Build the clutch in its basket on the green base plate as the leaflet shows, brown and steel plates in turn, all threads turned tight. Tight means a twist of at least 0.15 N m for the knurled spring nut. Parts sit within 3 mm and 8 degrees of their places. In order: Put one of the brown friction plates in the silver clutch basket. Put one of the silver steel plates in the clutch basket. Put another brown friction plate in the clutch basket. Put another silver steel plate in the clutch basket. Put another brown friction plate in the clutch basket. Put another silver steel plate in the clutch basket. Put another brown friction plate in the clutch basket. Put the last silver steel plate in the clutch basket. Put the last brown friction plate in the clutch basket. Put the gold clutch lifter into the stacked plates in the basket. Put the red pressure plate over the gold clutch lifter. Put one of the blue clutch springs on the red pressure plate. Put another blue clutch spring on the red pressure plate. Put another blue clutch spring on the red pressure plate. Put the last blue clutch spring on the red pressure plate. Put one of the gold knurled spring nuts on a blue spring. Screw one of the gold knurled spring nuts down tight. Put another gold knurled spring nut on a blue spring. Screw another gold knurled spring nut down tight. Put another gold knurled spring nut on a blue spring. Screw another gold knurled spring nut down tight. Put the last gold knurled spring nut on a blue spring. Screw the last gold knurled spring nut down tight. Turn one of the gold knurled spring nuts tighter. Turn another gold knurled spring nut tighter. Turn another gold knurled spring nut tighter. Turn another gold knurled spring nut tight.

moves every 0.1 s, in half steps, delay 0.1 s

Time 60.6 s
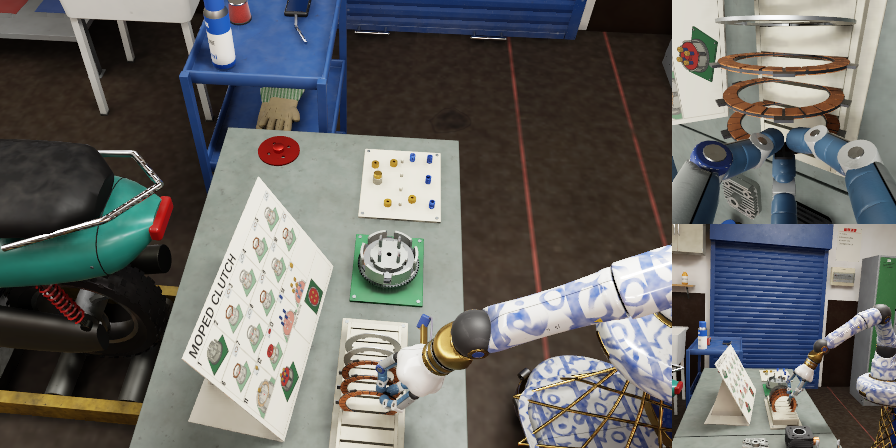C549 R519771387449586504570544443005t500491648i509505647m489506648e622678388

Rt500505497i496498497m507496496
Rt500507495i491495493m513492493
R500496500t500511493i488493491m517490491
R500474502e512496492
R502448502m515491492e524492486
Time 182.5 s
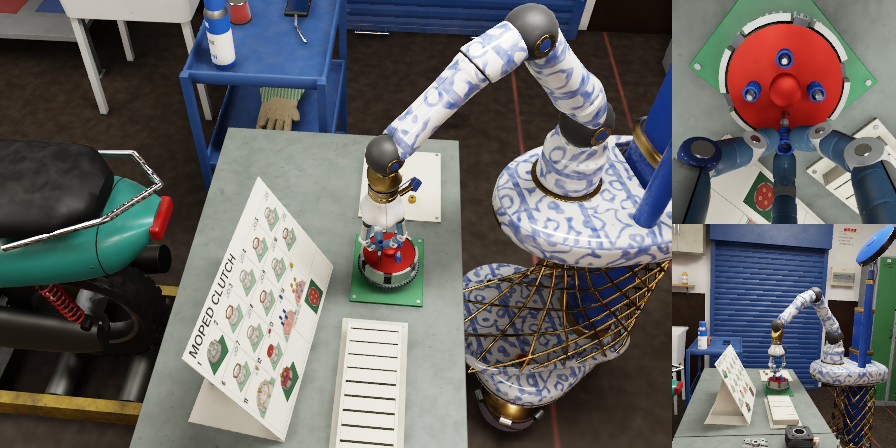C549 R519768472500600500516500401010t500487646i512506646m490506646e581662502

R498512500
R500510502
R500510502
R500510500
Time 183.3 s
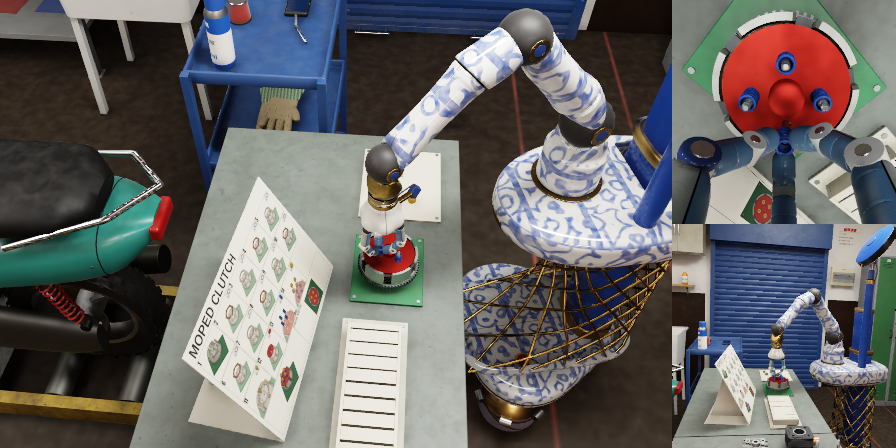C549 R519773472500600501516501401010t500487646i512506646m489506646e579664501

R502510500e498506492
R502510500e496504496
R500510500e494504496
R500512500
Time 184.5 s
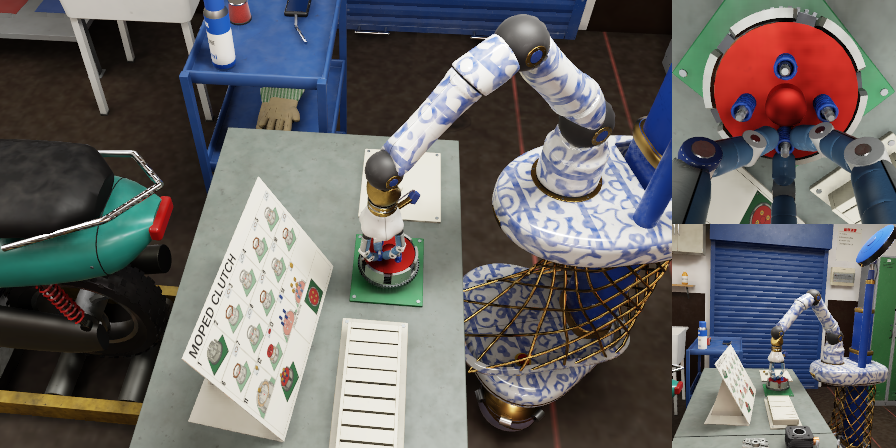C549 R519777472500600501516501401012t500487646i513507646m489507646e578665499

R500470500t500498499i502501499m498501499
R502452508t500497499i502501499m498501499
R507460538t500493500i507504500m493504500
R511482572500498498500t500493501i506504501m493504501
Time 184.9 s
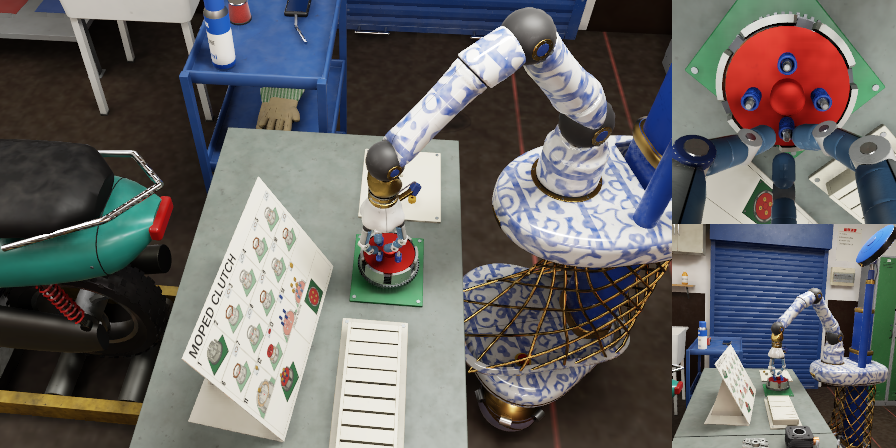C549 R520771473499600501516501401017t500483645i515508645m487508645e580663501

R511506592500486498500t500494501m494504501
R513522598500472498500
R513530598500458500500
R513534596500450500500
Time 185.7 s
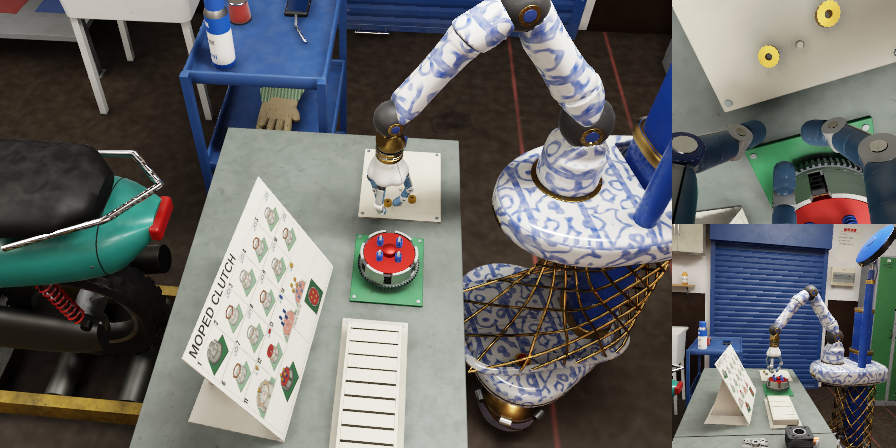C549 R524781513500600500564500423031t500476647i520511646m480512646e581659521

R509534564500454500500
R507532542500464500500
R502518520500480500500
R502506506
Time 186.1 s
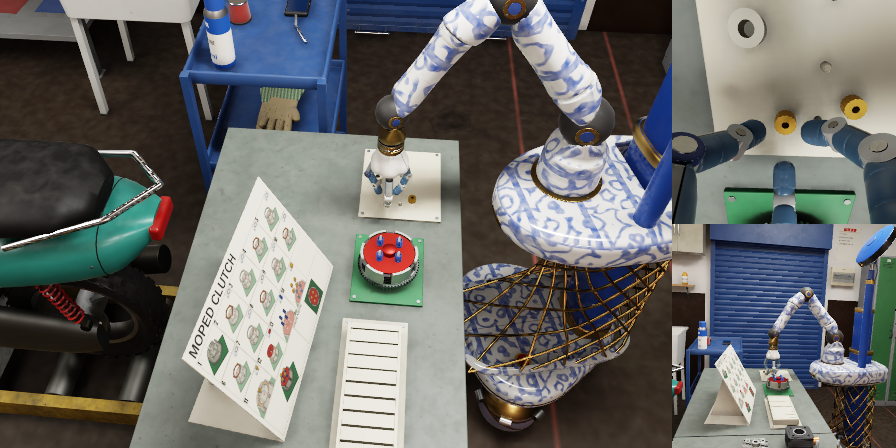C549 R526788525500600499584500446031t500476647i520511646m480512646e578662530

hold
hold
R500514500
R502530500t500504499i496498499m504497499e482514492
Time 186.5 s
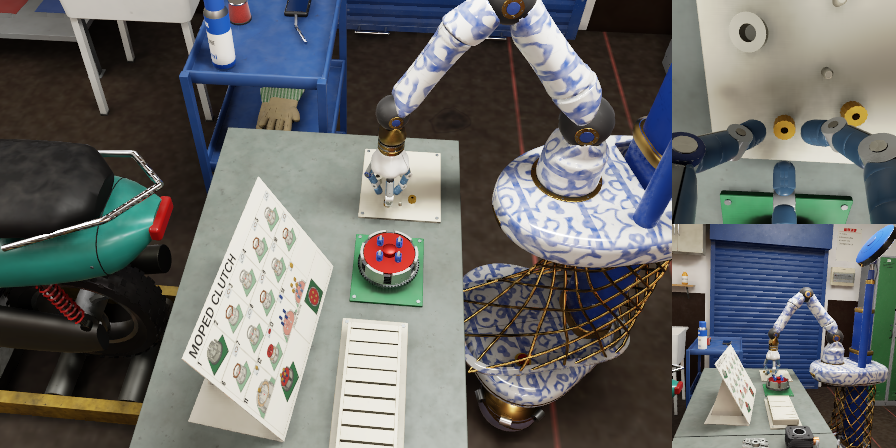C549 R526788525500600500585500447031t500476647i520511646m480512646e577662531

R502532500t500501500i499500500m501499500
R500522500t500503499i496498499m504498499
R500510500t500499501i501501501m499501501
R500504500
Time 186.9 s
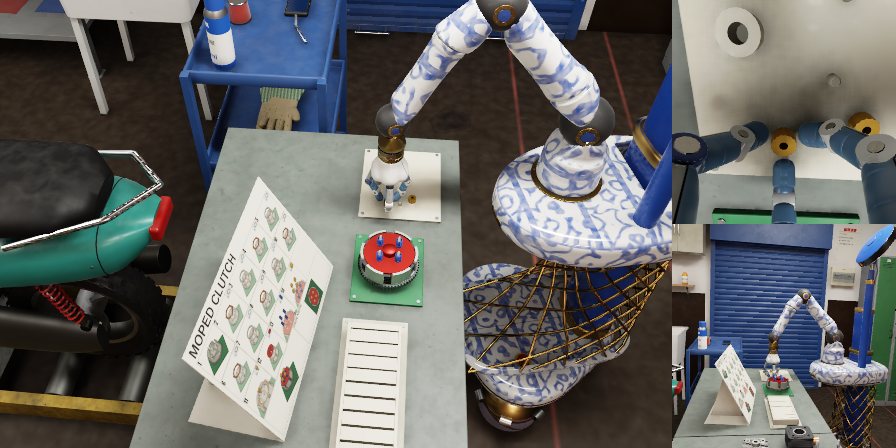C549 R526794525500600500585500447026t500479646i518510646m482510646e574665530

hold
Rm499500500
Rt500504500i497498500m503498500
Rt500506500i495497500m505497500
Rt500506500
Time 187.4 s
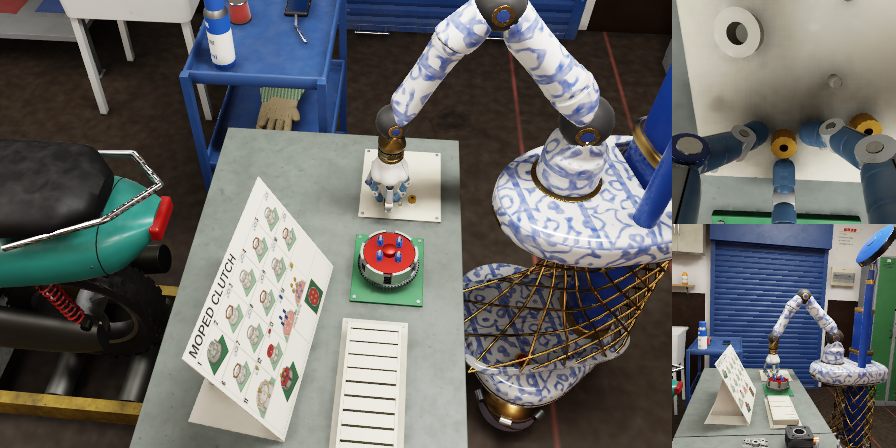C549 R526795525500600500585500447028t500478647i519511647m481511647e573665530

Rt500502499i498499499m502499499
Rt500506498i494496497m506496497
Rt500510496i488493494m512493494
R500496500t500513494i485491492m515491492
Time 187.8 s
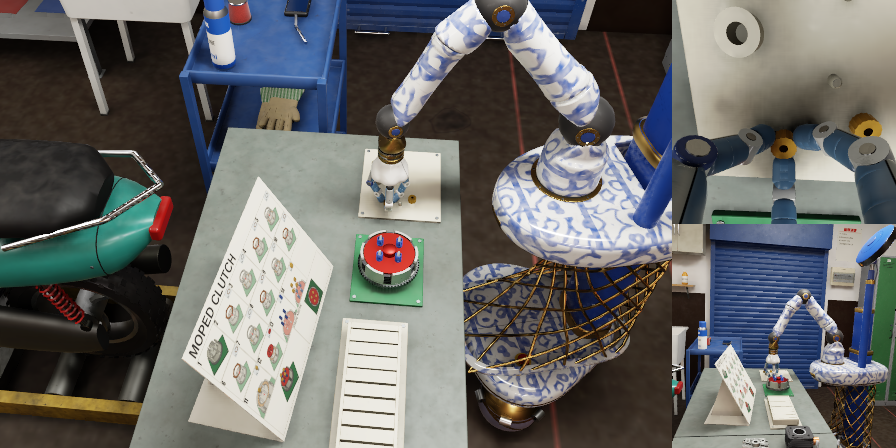C549 R526795525500600500585500447016t500484646i514508646m486508646e573665530

R500476496
R498454486500496500500
R493448458500480500500
R489452430500458500500
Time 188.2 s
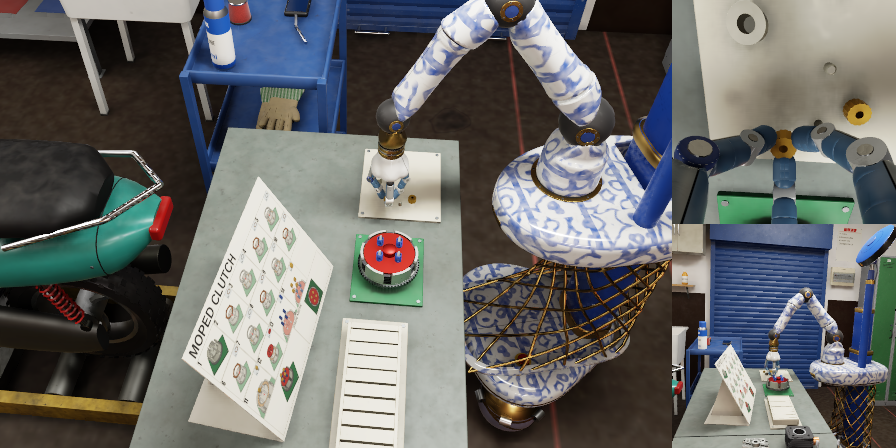C549 R526788523500600500586500449014t500485646i513508646m487508646e576663529

R485456412500438500500
R485456408500424500500
R487458410500418500500
R487460410500416500500
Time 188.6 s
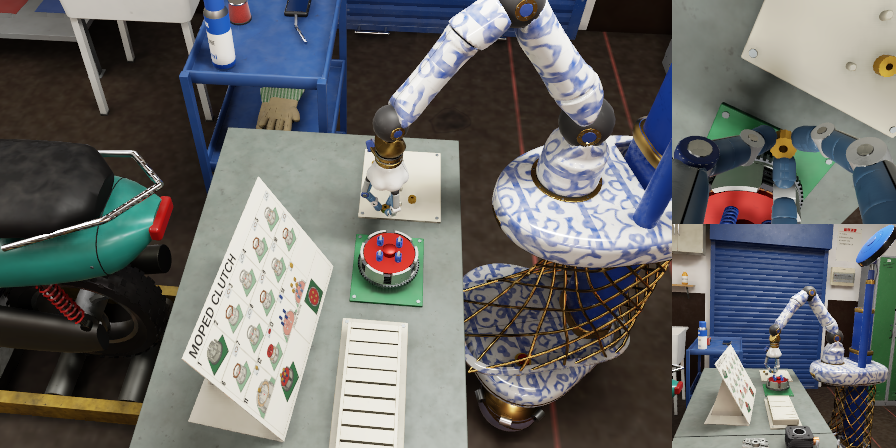C549 R524779504500600500600500495014t500485646i513508646m487508646e579660525

R487462410500416498500e484512508
R487464416498420498500e472524530
R489474434498432500500e465532543
R491486452498446500500e459540549
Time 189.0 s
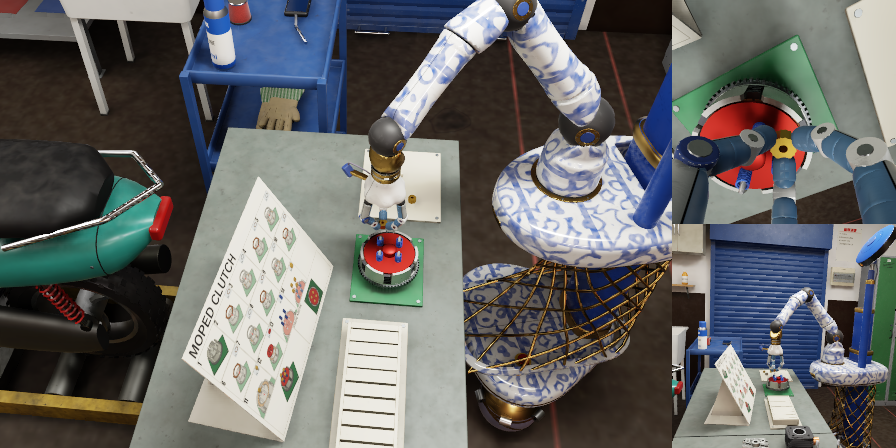C549 R521771486500600501585499552014t500485646i512508646m487508646e576663526

R494496474498470500500e471532536
Re488514518
hold
R502500500
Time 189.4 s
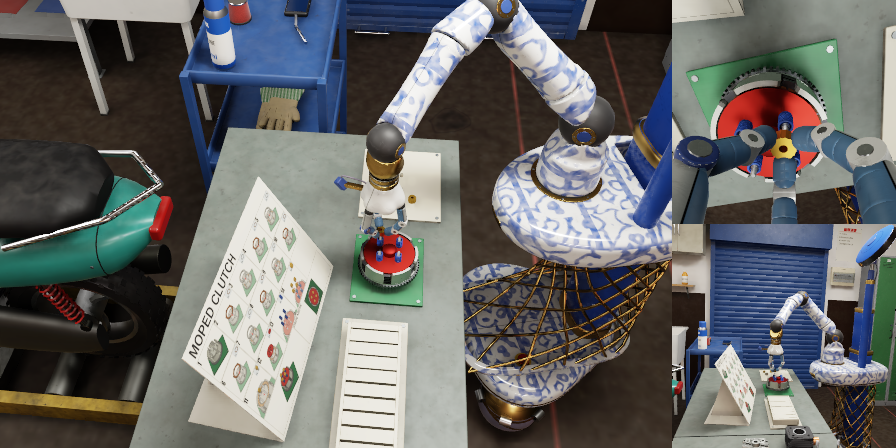C549 R520770482500600500574500567014t500485646i512508646m487508646e571669533

hold
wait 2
R502504502498500502500e500504508
R502506502e498506516
R500506502498500504500e496506516
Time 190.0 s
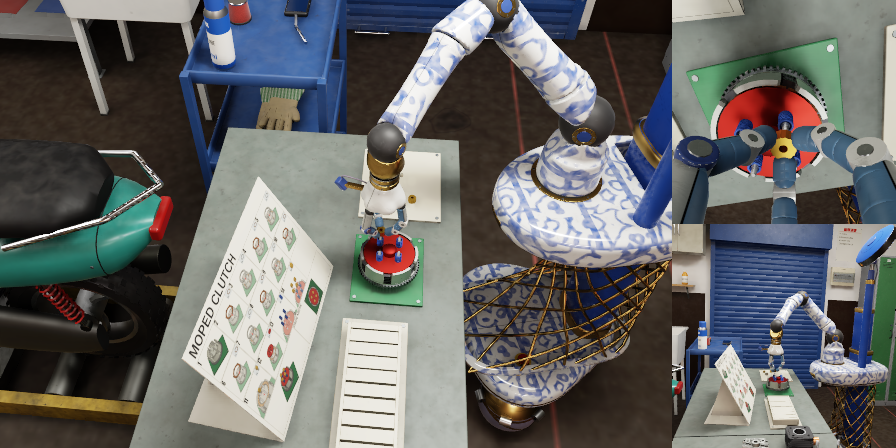C549 R520770482500600500574500567014t500485646i512508646m487508646e571669534

R500508502498500502500e496506514
R500508502498500502500i488491493m512491493e496508514
R500508502e494510514
R500510500e492512512
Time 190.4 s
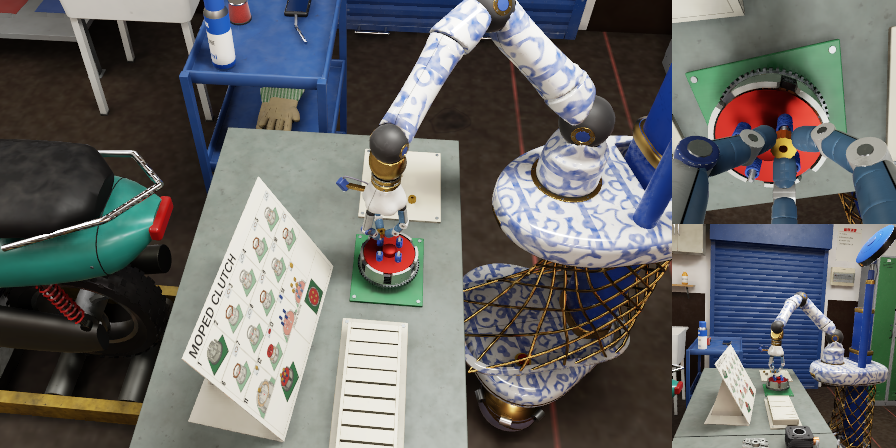C549 R520772482498600498574503567014t500485646i513508646m487508646e570670537

R500510500e492510508
R500510500
hold
R500502500
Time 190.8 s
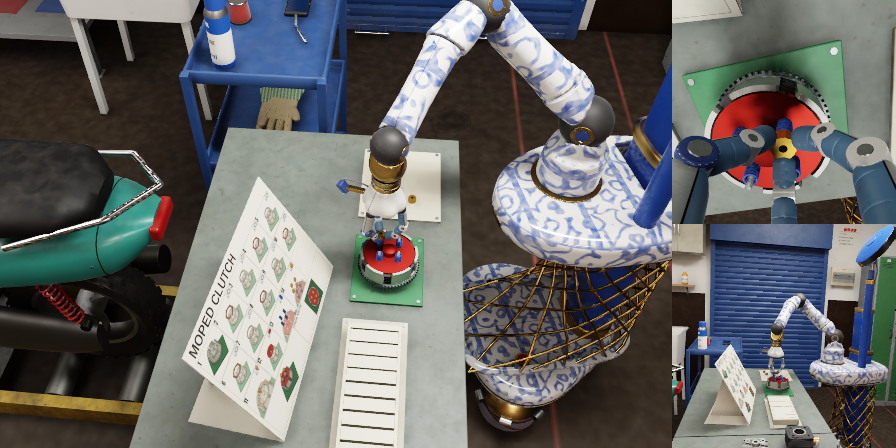C549 R520774482498600498574503567014t500485646i513508646m487507646e568672538

R500500500
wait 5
R500500500502514498500
R500500500504534496500
R500500500502558496500
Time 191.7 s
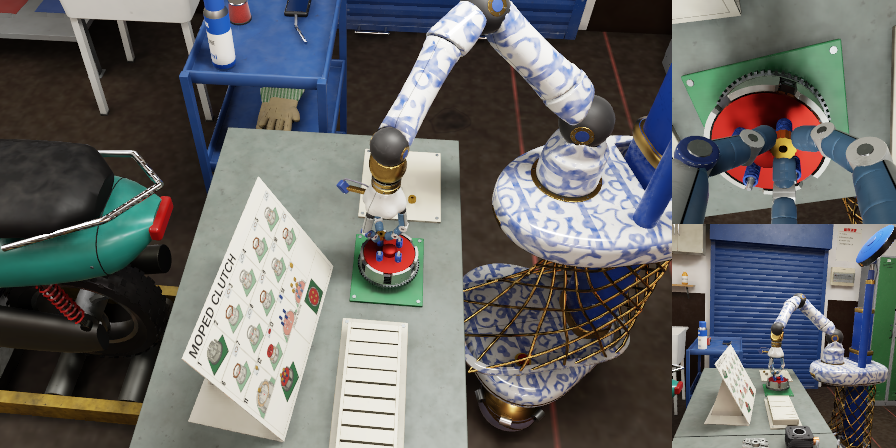C549 R521774482498600498575503566014t500485646i513507646m487507646e568672538

R500500500500576498500
R500500500500596500500
R500502500500612500500
R500502500500620498500
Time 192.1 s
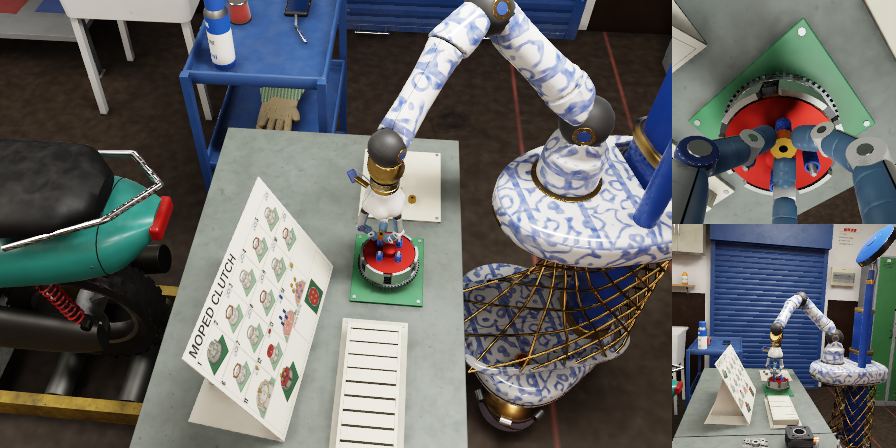C549 R520774482500600500599500516014t500485646i513507646m488508646e570669533

R500502502500620498500
R500502502500620500500t500512494m511490493
R500502502502620500500
R500502502500620498500
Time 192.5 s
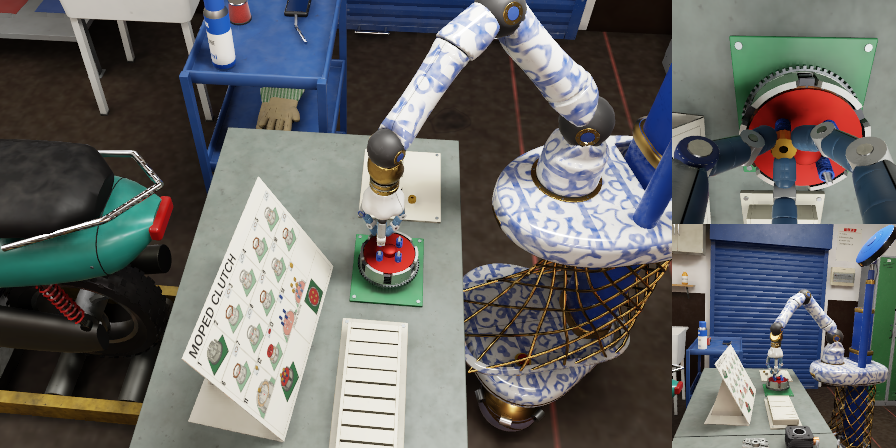C549 R520774482500600499575500434014t500485646i513507646m487508646e573666525

R500502502500618500500
R502502502500618500500
R502502502500620500500
R502502502500620498500
